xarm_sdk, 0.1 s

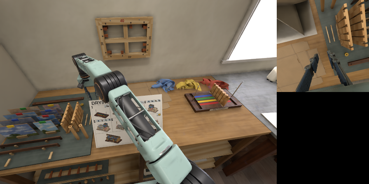R 633 341 166, 0 0 -100, -1 100 0, 36. Base. Camera 3 123 745, 74 -11 -67, -15 -99 0
arm.set_servo_cartesian([633.4, 340.8, 166.1, -179.8, 0.0, -179.2])
arm.set_gripper_position(224)
base.move(0.0, 0.0, 0.0)

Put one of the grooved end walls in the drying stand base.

arm.set_servo_cartesian([604.7, 385.5, 165.1, -180.1, 0.0, -179.2])
base.move(0.0, -0.2, 0.0)
